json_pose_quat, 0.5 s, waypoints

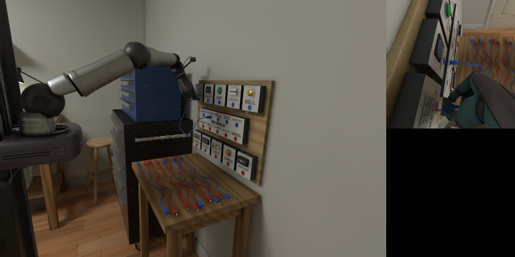R 740 217 383, 62 30 -73, -13 -87 -48, 0, tips 6 38 124, 16 57 127, 7 45 63, -10 43 57, -22 42 51. Base. Camera 200 -785 456, 46 86 -23, 89 -46 4
{"arm": {"position": [0.740, 0.217, 0.383], "rotation": [0.213, -0.918, 0.143, -0.303], "gripper": 0.000, "thumb": [0.006, 0.038, 0.124], "index": [0.016, 0.057, 0.127], "middle": [0.007, 0.045, 0.063], "ring": [-0.010, 0.043, 0.057], "little": [-0.022, 0.042, 0.051]}, "base": [0.000, 0.000, 0.000]}

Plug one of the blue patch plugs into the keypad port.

{"arm": {"position": [0.728, 0.217, 0.383], "thumb": [0.013, 0.045, 0.123], "index": [0.017, 0.049, 0.124], "middle": [0.007, 0.044, 0.066], "ring": [-0.010, 0.042, 0.060], "little": [-0.021, 0.041, 0.054]}}
